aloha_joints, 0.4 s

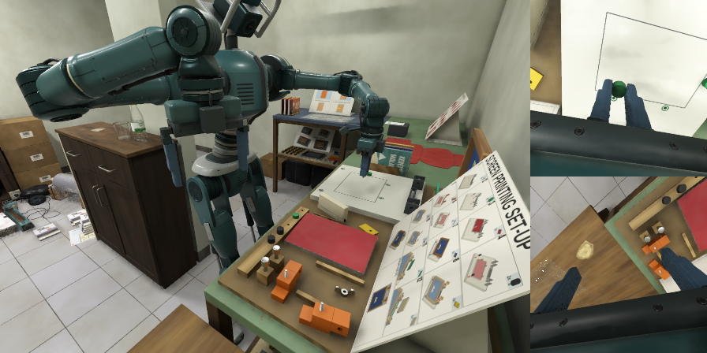R joints 102 88 -84 113 -82 105 -130, 348 -431 281, 1 1 -100, 41 91 1, 110. L joints 86 29 -97 89 -93 81 -119, 493 112 118, 0 -1 -100, -1 100 -1, 18. Torso joints 471. Base. Camera 652 -701 450, -52 74 -42, 82 57 -1
[1.501, 0.506, -1.694, 1.559, -1.631, 1.406, -2.075, 0.17, 1.779, 1.543, -1.473, 1.965, -1.436, 1.839, -2.275, 1.00, 0.471, 0.000, 0.000, 0.000]

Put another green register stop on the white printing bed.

[1.472, 0.609, -1.681, 1.305, -1.604, 1.382, -2.433, 0.00, 1.779, 1.542, -1.473, 1.964, -1.436, 1.840, -2.275, 1.00, 0.471, 0.000, 0.000, 0.000]
